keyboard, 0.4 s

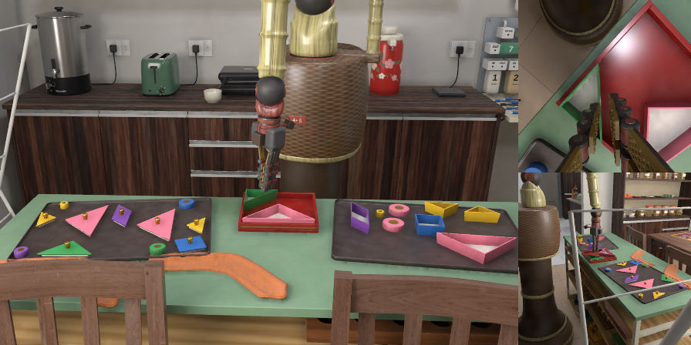R 17 595 1461, -5 100 5, 68 7 -73, 13. Base. Camera 675, 0 36 93, 100 0 0

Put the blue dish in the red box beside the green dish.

> d98 r24 s36 k1 q9 l1 z9
